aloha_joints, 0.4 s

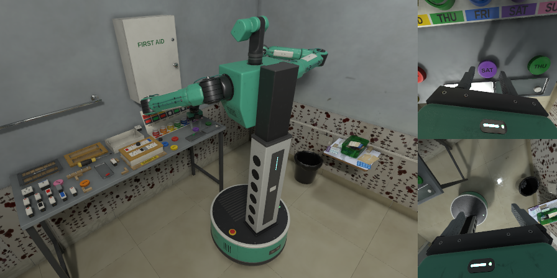R joints 105 80 -94 131 -81 97 -127, 404 -363 1075, 0 0 -100, -1 -100 0, 110. L joints 67 39 -94 108 -113 78 -111, 498 151 793, -1 -1 -100, -4 -100 1, 58. Torso joints 656. Base. Camera -866 780 1605, 75 -40 -53, -49 -87 -3
[1.166, 0.689, -1.644, 1.884, -1.971, 1.357, -1.934, 0.52, 1.837, 1.390, -1.634, 2.293, -1.411, 1.686, -2.223, 1.00, 0.656, 0.000, 0.000, 0.000]

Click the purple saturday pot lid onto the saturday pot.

[1.139, 0.679, -1.658, 1.856, -1.999, 1.328, -1.940, 0.52, 1.837, 1.390, -1.634, 2.293, -1.410, 1.686, -2.223, 1.00, 0.656, 0.000, 0.000, 0.000]
